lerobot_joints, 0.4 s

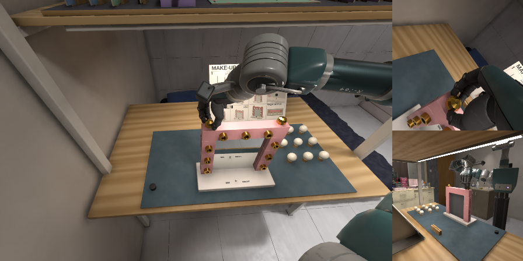R joints 135 68 -116 132 -95 68 -129, 440 -168 289, -1 0 -100, 97 25 0, 21, tips 15 31 124, 24 69 125, 6 65 126, -10 41 66, -21 39 59. Torso joints 648. Base. Head -17 45. Camera 130 -29 592, 68 -21 -71, -29 -96 0
{"j1.pos": 135.4, "j2.pos": 67.9, "j3.pos": -115.7, "j4.pos": 131.8, "j5.pos": -94.8, "j6.pos": 67.5, "j7.pos": -128.5, "grip.pos": 22, "thumb_x.pos": 14.8, "thumb_y.pos": 31.1, "thumb_z.pos": 124.4, "index_x.pos": 23.9, "index_y.pos": 69.5, "index_z.pos": 125.4, "middle_x.pos": 6.0, "middle_y.pos": 64.7, "middle_z.pos": 125.9, "ring_x.pos": -9.7, "ring_y.pos": 40.5, "ring_z.pos": 66.0, "little_x.pos": -21.2, "little_y.pos": 39.2, "little_z.pos": 59.2, "t1.pos": 648.1, "forward.pos": 0.0, "left.pos": 0.0, "turn_left.pos": 0.0, "pan.pos": -17.1, "tilt.pos": 44.7}

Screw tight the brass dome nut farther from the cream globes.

{"j1.pos": 137.5, "j2.pos": 49.8, "j3.pos": -118.3, "j4.pos": 131.6, "j5.pos": -97.2, "j6.pos": 89.6, "j7.pos": -73.6, "grip.pos": 2, "thumb_x.pos": 18.4, "thumb_y.pos": 57.0, "thumb_z.pos": 113.9, "index_x.pos": 21.8, "index_y.pos": 52.5, "index_z.pos": 121.1, "middle_x.pos": 5.2, "middle_y.pos": 48.7, "middle_z.pos": 119.3, "ring_x.pos": -9.7, "ring_y.pos": 40.5, "ring_z.pos": 62.2, "little_x.pos": -20.2, "little_y.pos": 39.3, "little_z.pos": 55.9, "t1.pos": 648.2, "forward.pos": 0.0, "left.pos": 0.0, "turn_left.pos": 0.0, "pan.pos": -17.1, "tilt.pos": 44.7}
